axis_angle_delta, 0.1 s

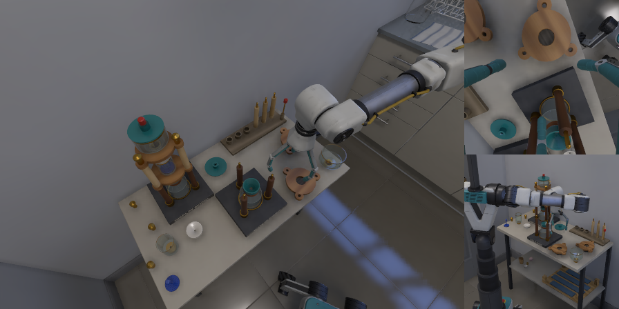R 397 -402 165, 4 -2 -100, -8 100 -2, 121, tips 0 -67 200, 58 33 200, -58 33 200. Base. Camera 395 33 835, 26 -50 -83, -92 -40 -4

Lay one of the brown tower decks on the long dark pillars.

position: -3.7 -2.2 -5.6; rotation: 0.28 0.43 0.86 2.9; gripper: 13.0; thumb: 0.0 -0.4 0.0; index: 0.5 0.2 0.0; middle: -0.5 0.2 0.0
base: 0.0 0.0 0.0
